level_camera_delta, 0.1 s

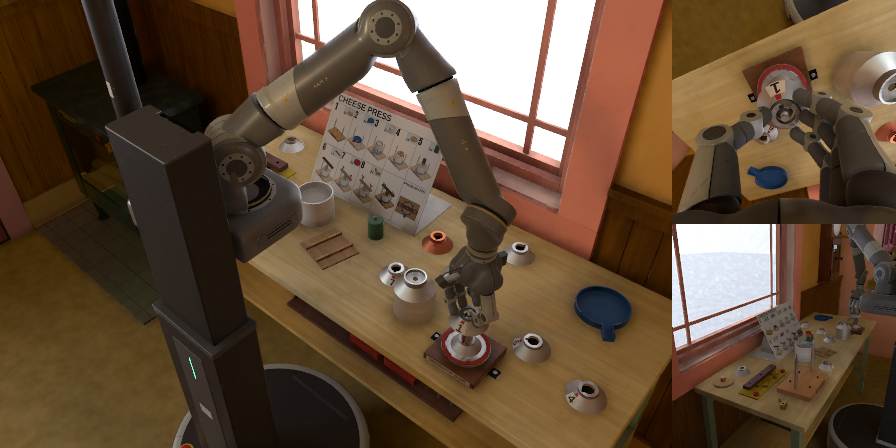R 246 1059 947, -2 100 4, -40 -5 92, 36, tips 0 -29 176, 30 19 177, 0 31 179, -30 20 177. Base. Camera 1219, -3 64 76, 100 5 0

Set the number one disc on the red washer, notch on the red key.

R500532500500500500485t500507498i500501500m500488497r500500500
